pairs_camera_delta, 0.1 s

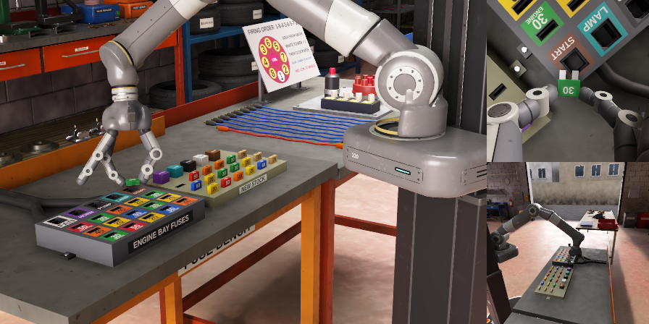R -257 33 1721, 8 100 4, -97 8 -21, 25, tips 0 -25 176, 30 115 166, 0 24 178, -30 114 166. Base. Camera 563, -2 -96 -29

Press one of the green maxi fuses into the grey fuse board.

position x=+0 y=-11 z=-3 grip=-15 thumb thumb_x=+0 thumb_y=+9 thumb_z=-3 index index_x=+0 index_y=-6 index_z=+4 middle middle_x=+0 middle_y=-14 middle_z=-5 ring ring_x=+0 ring_y=-5 ring_z=+3 | base forward=+0 left=+0 turn_left=+0.0
